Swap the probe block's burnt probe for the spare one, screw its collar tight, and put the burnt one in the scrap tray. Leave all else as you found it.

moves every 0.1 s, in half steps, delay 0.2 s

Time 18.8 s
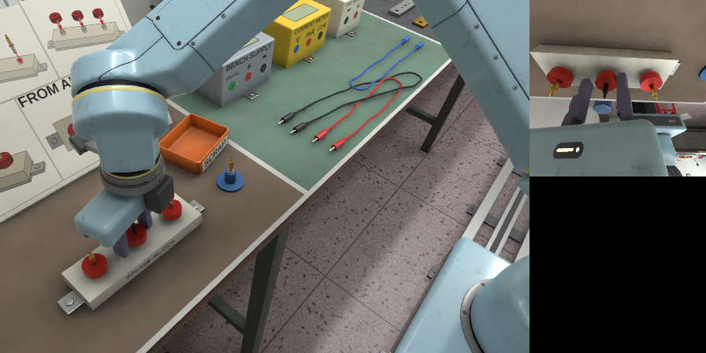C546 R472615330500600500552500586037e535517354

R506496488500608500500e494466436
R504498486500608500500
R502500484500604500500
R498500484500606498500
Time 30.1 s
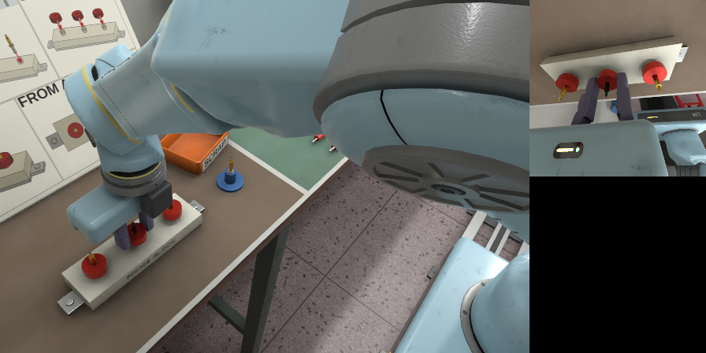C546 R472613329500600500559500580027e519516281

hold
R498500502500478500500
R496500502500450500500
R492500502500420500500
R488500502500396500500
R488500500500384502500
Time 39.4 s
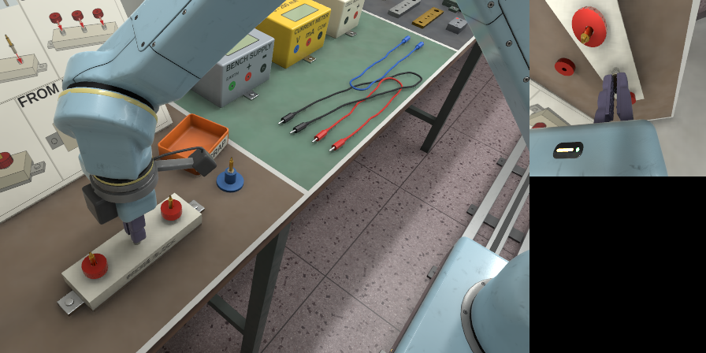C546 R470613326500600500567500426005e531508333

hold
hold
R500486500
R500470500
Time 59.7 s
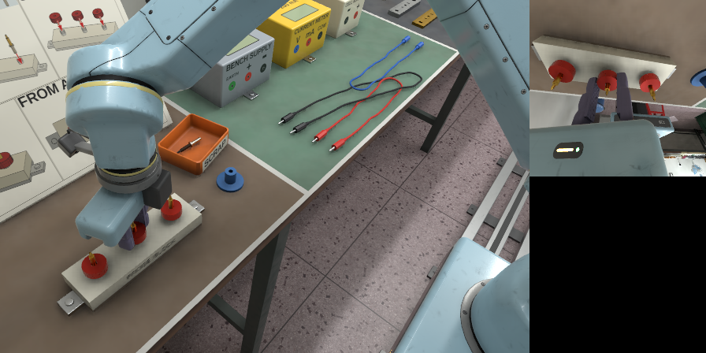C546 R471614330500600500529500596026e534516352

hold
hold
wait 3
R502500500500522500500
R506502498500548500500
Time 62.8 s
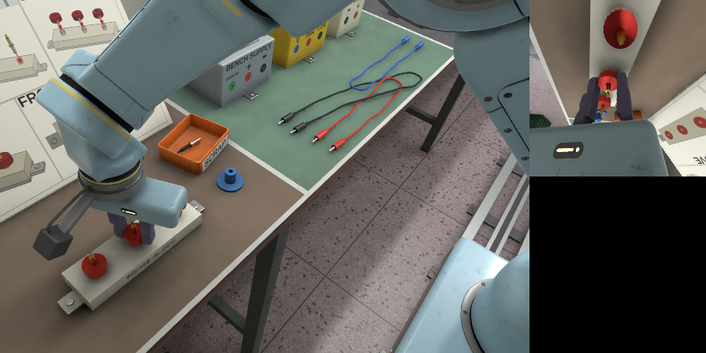C546 R467614328500600500406500534025e523509303

R510502508498618498500
R512502506498618498500
R514502504498618498500
R514502500498618498500
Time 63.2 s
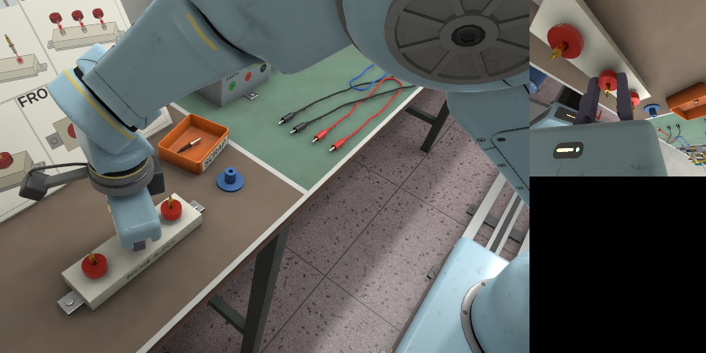C546 R469614330500600500477500597025e521512291

R512500498498604500500
R510500498500580500500
R506500498500550500512
R504500500500524500500
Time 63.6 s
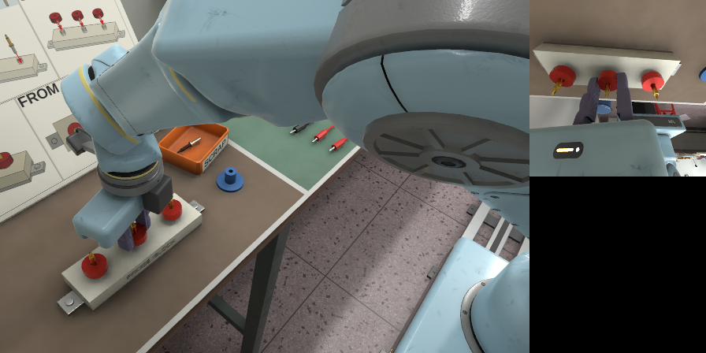C546 R471614330500600500546500589025e519516283

hold
hold
hold
hold
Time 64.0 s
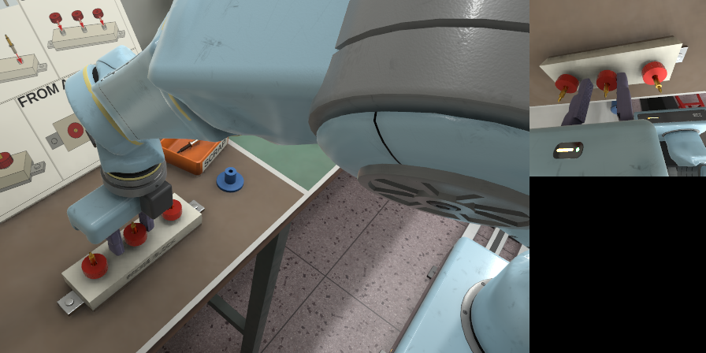C546 R472614330500600500560500580037e519517280

R498500504500476500500
R498500508500450500500
R492500508500420500500
R486500506500396500500
R484500502500386500500
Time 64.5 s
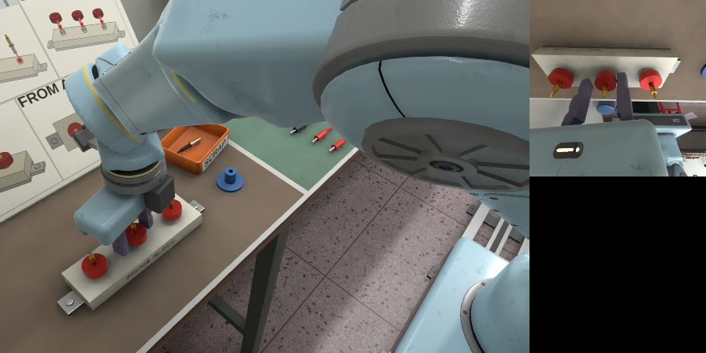C546 R472614331500600500537500593037e519516283

R484500498500384500500
R484500492500384502500
R486500490500384502500
R488498486500382500500
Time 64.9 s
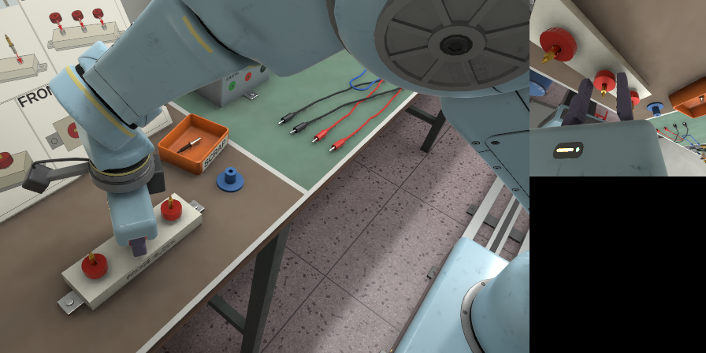C546 R468614331500600500454500589037e521512294

R490498484500382500500
R494500484500384502500
R500500484502384502500
R504500482502382500500
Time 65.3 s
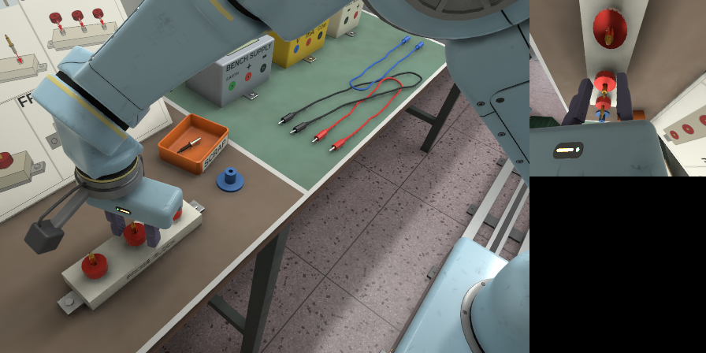C546 R466614328500600500402500519037e522510303

R506500482500384500500
R510502486500386500500
R514500490500382502500
R516500492500382502500
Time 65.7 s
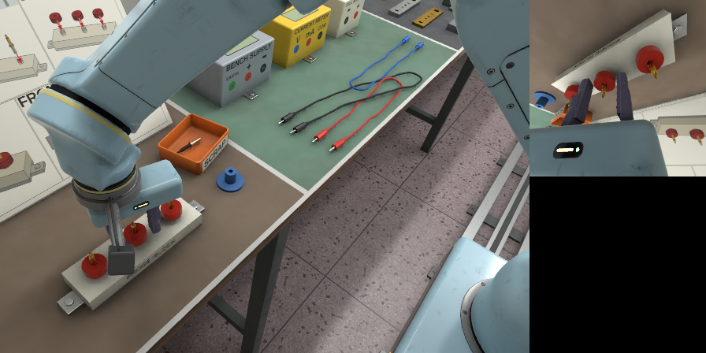C546 R466614324500600500423500437037e525508310

R516500496500384500500
R516500498502384500500
R518500502502382502500
R516500506500384502500
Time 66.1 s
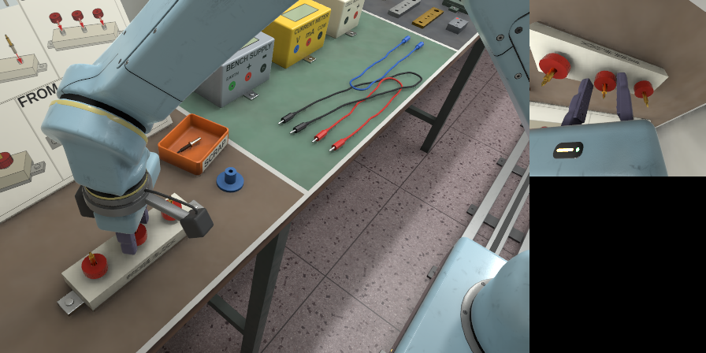C546 R470614323500600500501500400037e528506319

R514500510500384500500
R512502514500386500500
R508500514500388502500
R506500516500388502500
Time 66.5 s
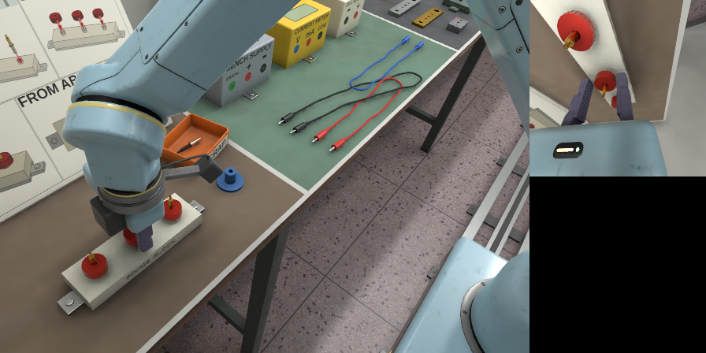C546 R473614324500600500578500437037e531506328

R502500516500388500500
R498500516500390500500
R496500516500392500500
R494498514500394502500
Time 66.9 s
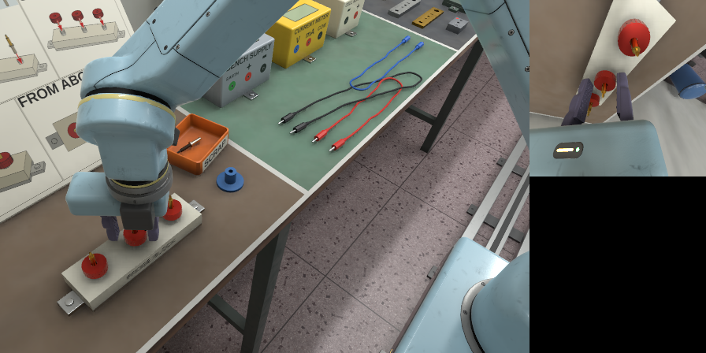C546 R474614327500600500599500517037e533508338

R490502512500396500500e504528548
R488502508500406500500e504542562
R488500502500426500500e502538552
R492498498500450500471
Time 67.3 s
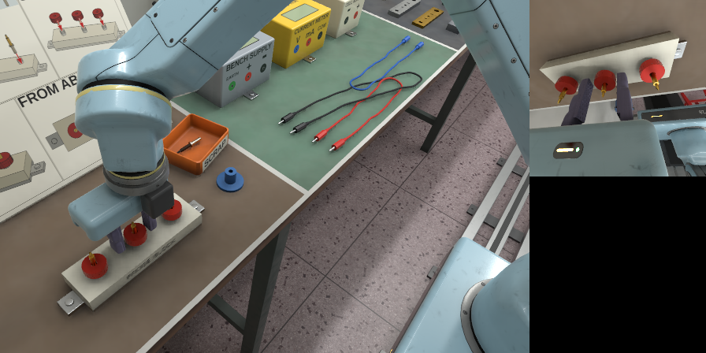C546 R472614330500600500550500587037e534515351

R496500496500476500500
hold
hold
R500500500500500500500
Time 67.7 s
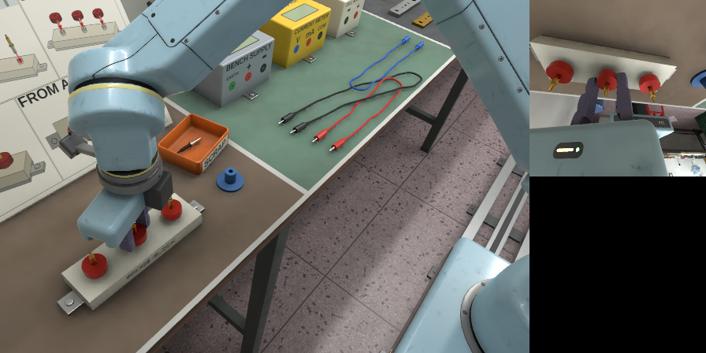C546 R471614330500600500529500596027e534518354

hold
hold
hold
R502502500500522500500
R504502498500548500500
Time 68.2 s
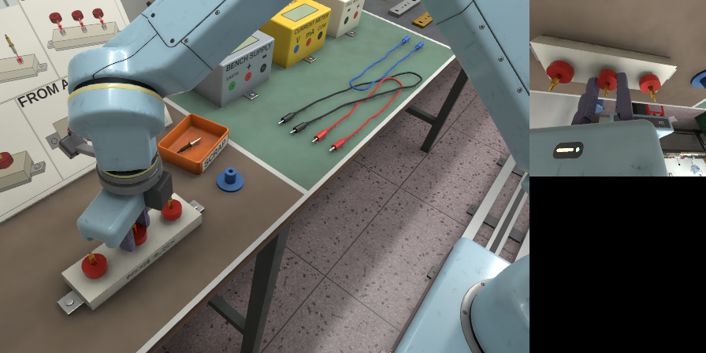C546 R471614330500600500529500596027e534518354

R506502494500576500500e496468452
R508502492500596500500e494458434
R506502490500606500500e494468444
R504502490498606498500e494480458
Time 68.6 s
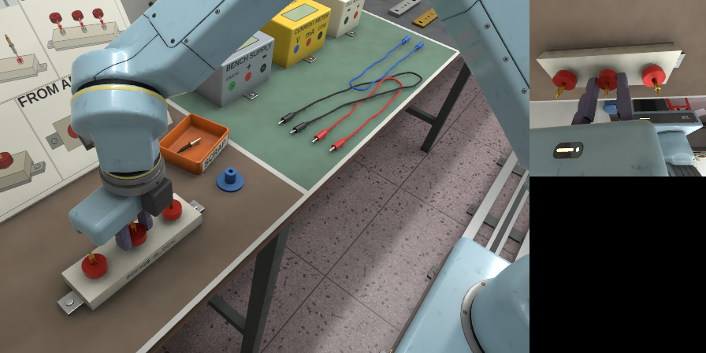C546 R472614329500600500559500581027e534514349

R502502490498608498500e494484460
R500502488500612500500e492486458
R498502488502612498500
R496502490500612498500
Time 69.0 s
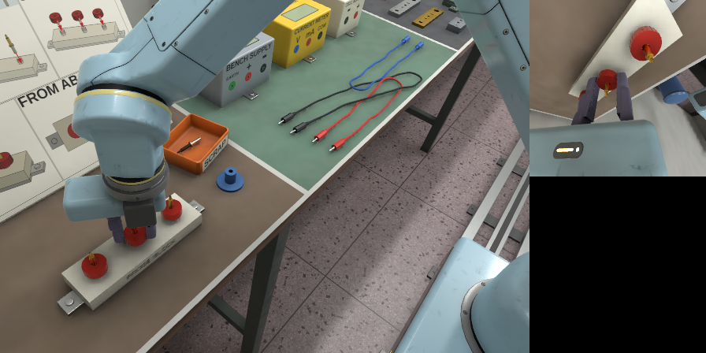C546 R473614327500600499599500514027e533509339

R492502490500614498500
R490502492500616498500
R488502494500616498500
R488502496498618498500
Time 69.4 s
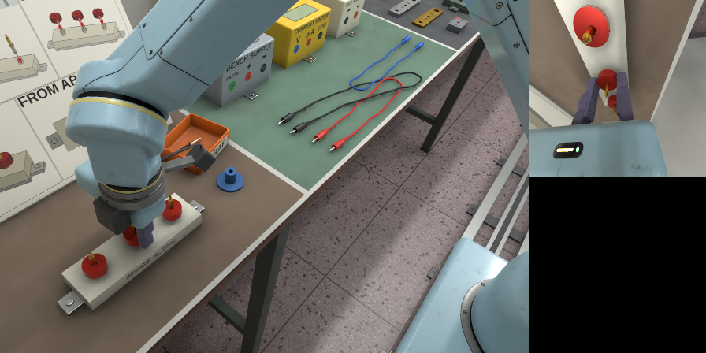C546 R472614325500600500576500434027e531506329

R488502500498618498500
R488502502498618498500
R488502504498616498500
R490502508498618498500
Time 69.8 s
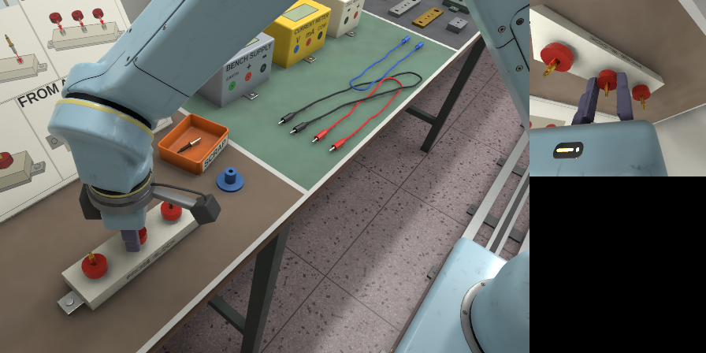C546 R470614323499600500497500400027e528506320

R492502510498618498500
R494502512498618498500
R496502512498618498500
R498502514500618498500
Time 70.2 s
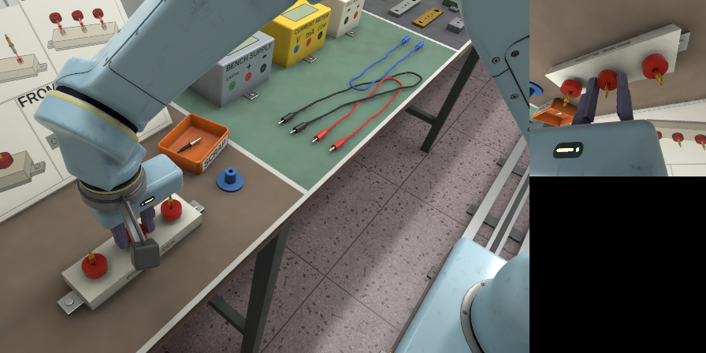C546 R467614325500600500415500448027e525507309

R502502514500618498500
R504502512500616500500
R508502512500618498500
R510502510498618498500
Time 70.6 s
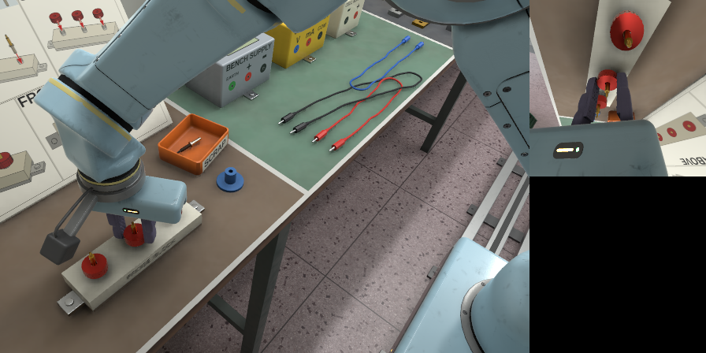C546 R467614328500600500403500523027e523509303

R512502508498618498500
R512502504498618498500
R514502502500618498500
R514502498500618498500
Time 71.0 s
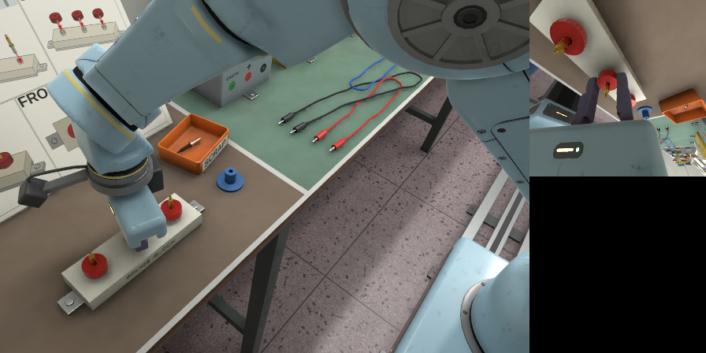C546 R468614330500600500456500590027e521511294

R512502496498606498500
R508502496498580500500
R506502498500548500511
R502502498500522500500
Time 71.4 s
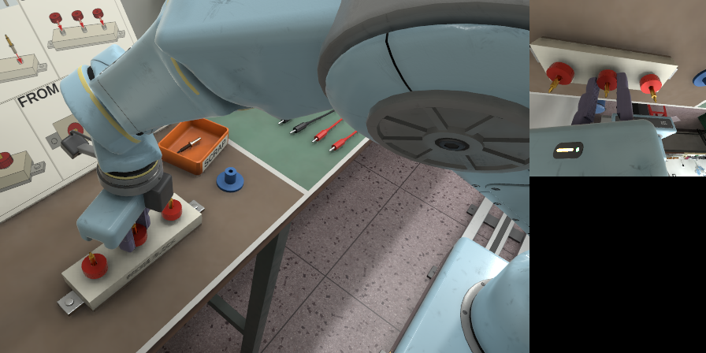C546 R471614330500600500546500589027e519516282

hold
hold
hold
hold
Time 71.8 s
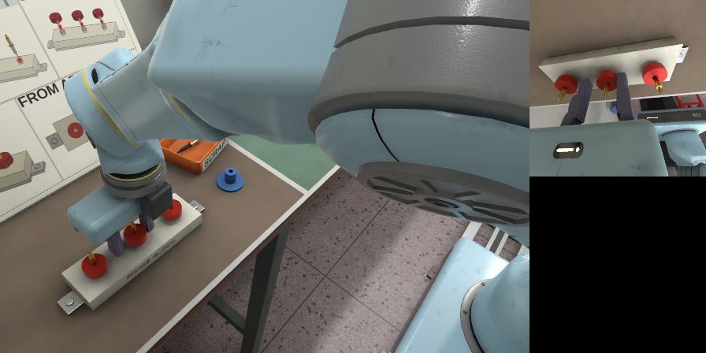C546 R472614330500600500560500580038e519517280

R498500504500478500500
R496500508500450500500
R492500510500420500500
R488500506500396500500
R484500502500386502500
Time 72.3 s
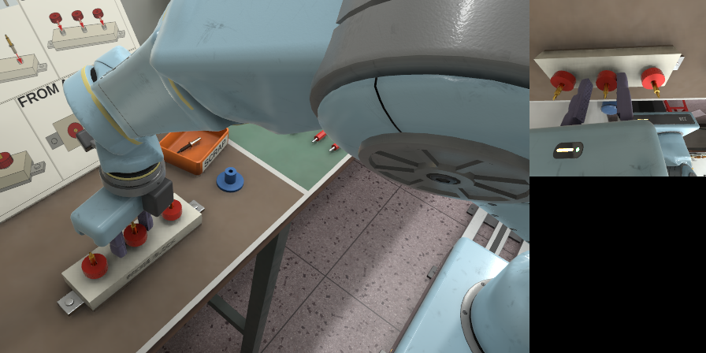C546 R472614330500600500544500590038e519516283

R482498498500382502500
R484498494500382500500
R486500490500384500500
R488500486500384502500
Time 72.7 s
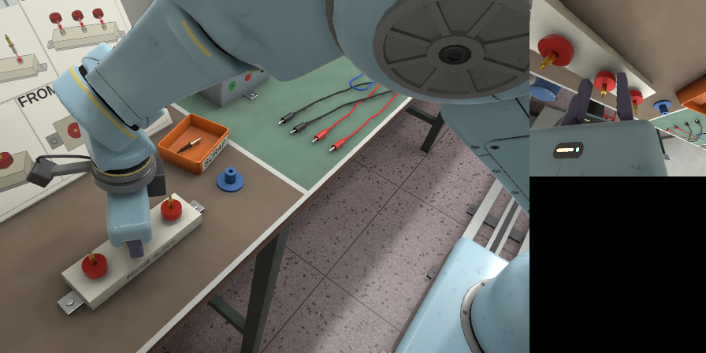C546 R468614331500600500453500588038e521511296

R492500484500382502500
R496500484502384500500
R498500484502384500500
R502500482500384500500
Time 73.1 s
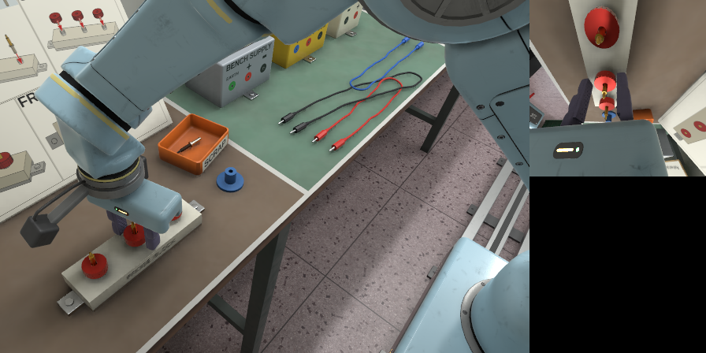C546 R466614328500600500404500530038e522510303

R508500484500382500500
R512500486500382502500
R514500488500384502500
R514500492500384500500
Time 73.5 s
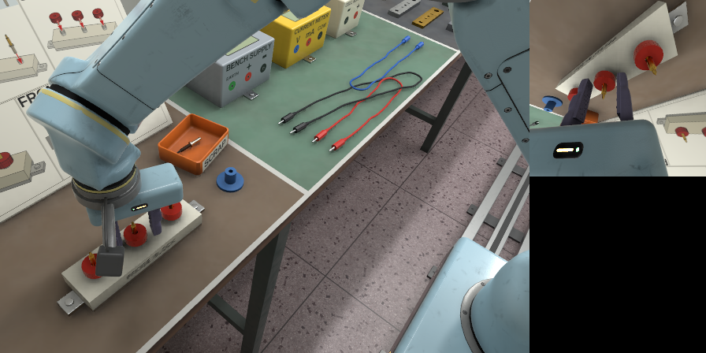C546 R466614324500600500417500445038e525508310

R516502496500384500500
R518500500500384502500
R518500502500384502500
R516500506502384502500
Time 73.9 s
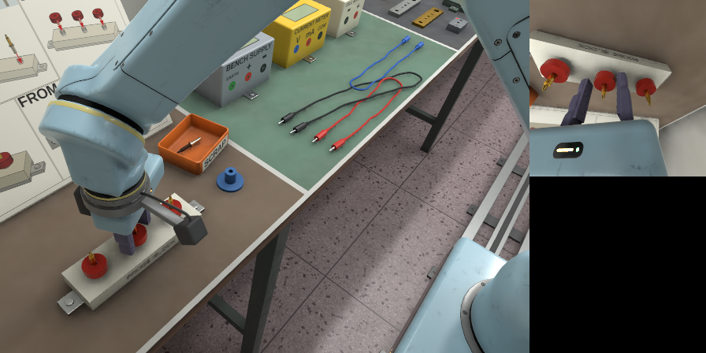C546 R469614323500600500490500400038e528506319

R514502510502384502500
R512500512500386500500
R508500516500386500500
R504500516500388500500
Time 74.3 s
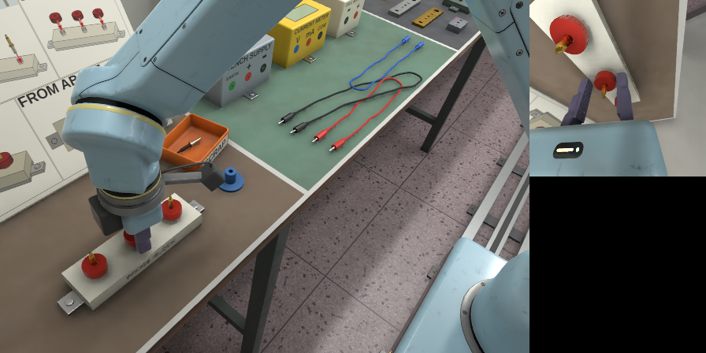C546 R473614324499600500570501429038e531506328

R502500516500388500500
R498500516500392502500
R496500516500394502500
R492500514500396500500
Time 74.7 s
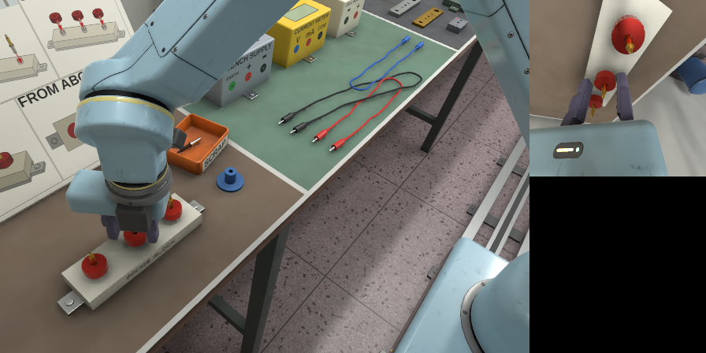C546 R474614327500600500600500507038e533508338

R490500512500396500500e502530550
R490500508500404500500e506540564
R490500502500424500500e502538552
R490500498500450500471
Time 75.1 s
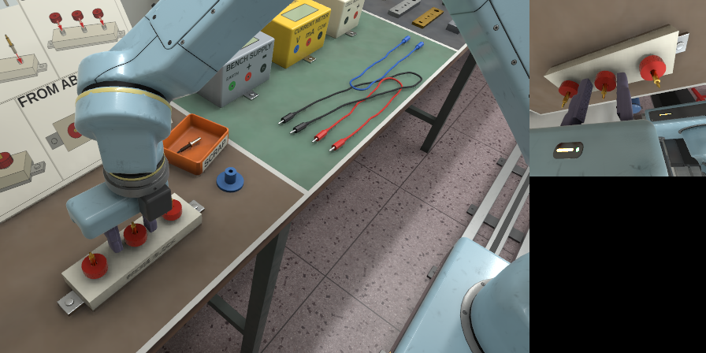C546 R472614330500600500565500576038e534513348

R494500496500476500500
hold
hold
hold
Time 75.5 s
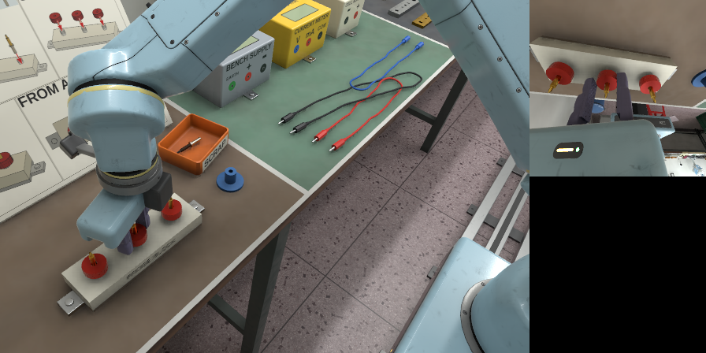C546 R471614330500600500529500596027e534518354

hold
hold
hold
R502502500498522500500
R506502498498548500500
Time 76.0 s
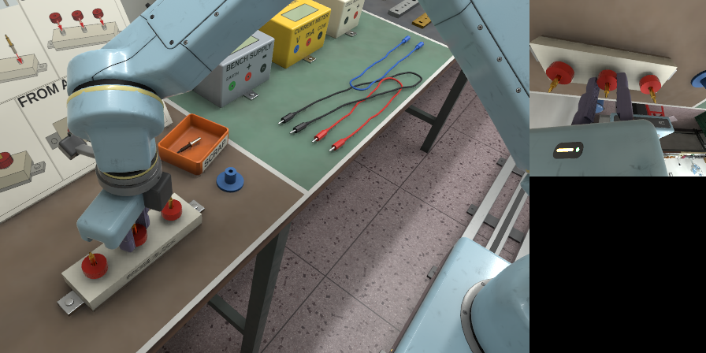C546 R471614330500600500529500596027e534518354

R508502494500576500500e496466452
R508502492500596500500e494458434
R508502490500604500500e496468444
R506502490500606498500
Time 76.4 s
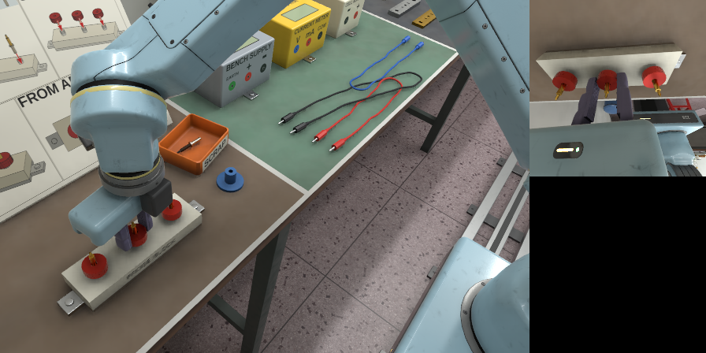C546 R472614329500600500559500581027e534515350

R504502488500610498500
R500502488500610498500
R498502488500612498500
R496502488500612498500
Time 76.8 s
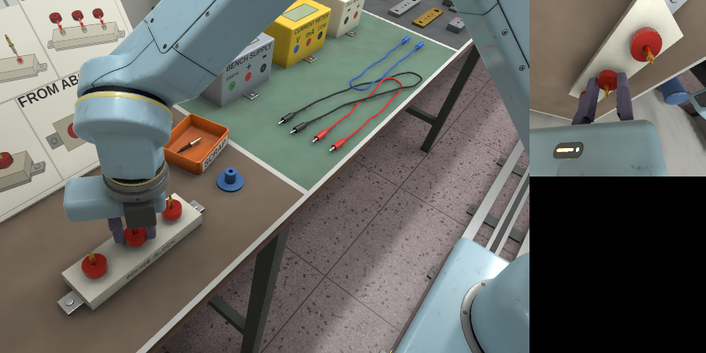C546 R473614327500600500599500513027e533509339

R492502490500612498500
R490502492498614498500
R488502494498618498500
R486502496498618498500
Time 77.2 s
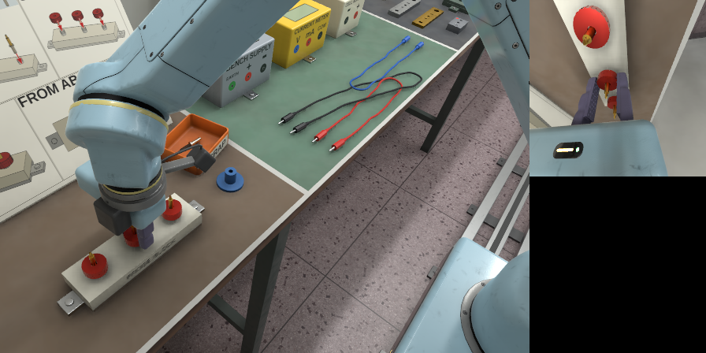C546 R472614325500600500576501435027e531507330

R486502498500618498500
R486502502500618498500
R488502504498618498500
R488502508498618500500
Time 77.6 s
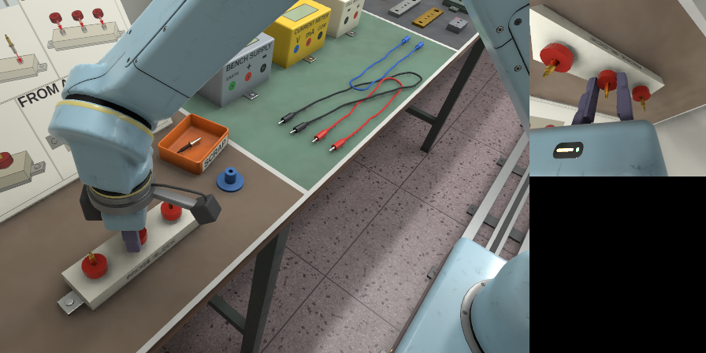C546 R470614323500600500498500400027e528506320

R490502510500618500500
R492502512500616498500
R496502512498618498500
R498502514500618498500
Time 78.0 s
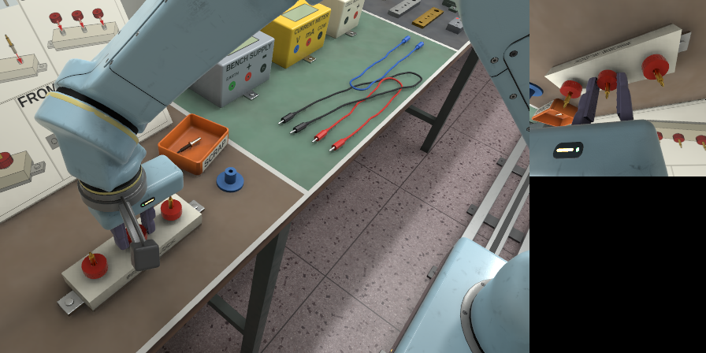C546 R467614325500600500421500439027e525507312

R502502514500618498500
R504502512500618498500
R508502512498616498500
R510502510498618498500
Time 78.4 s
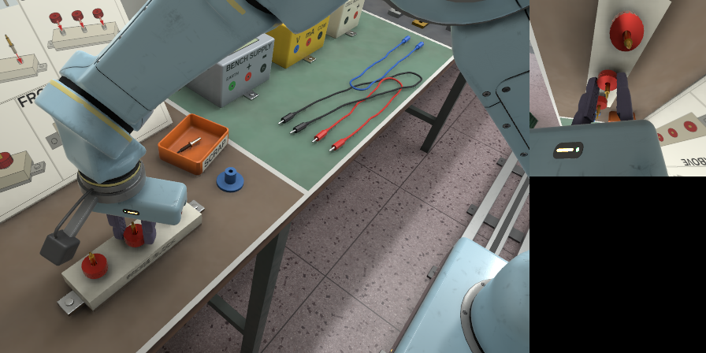C546 R467614328500600500403500523027e523509304

R512502508498618498500
R512502504500618498500
R514502502498618498500
R514502498498616498500
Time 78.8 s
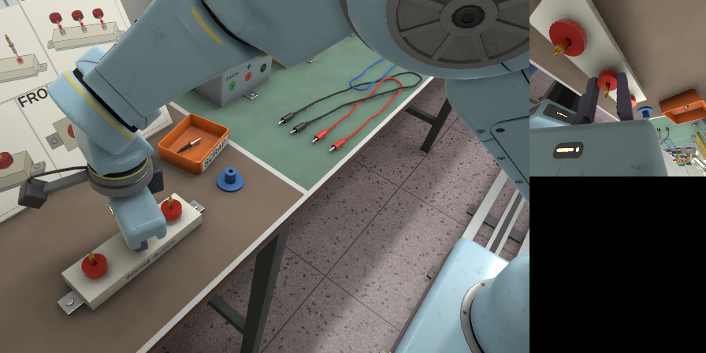C546 R468614330499600500457500590027e521511295

R512502496500606498500
R508500496500580500500
R506500496500550500511
R502500498500522500500
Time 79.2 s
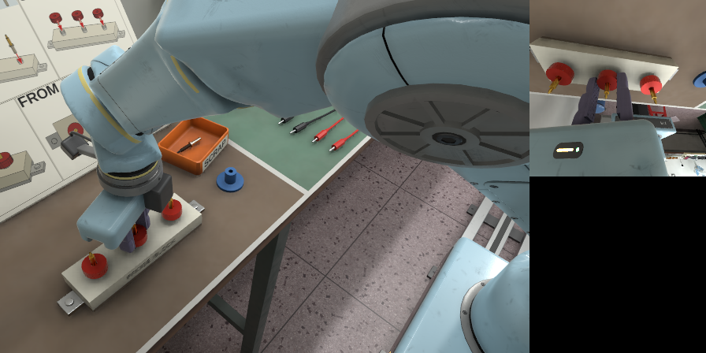C546 R471614330500600500539500592026e519516284

hold
hold
hold
hold
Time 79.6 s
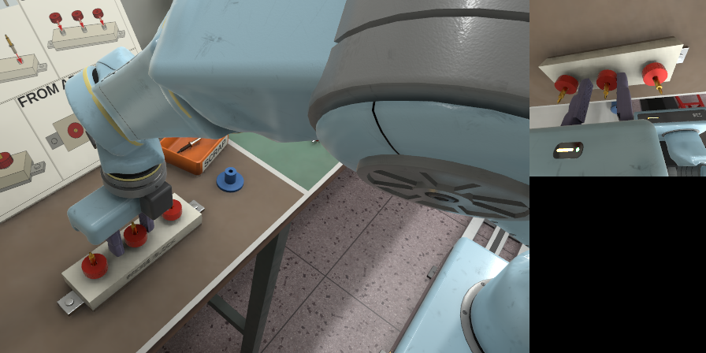C546 R472614330500600500560500580038e519517281

R498500504500476500500
R496500508500450500500
R492500510500420500500
R488502506500396500500
R484500502500386502500
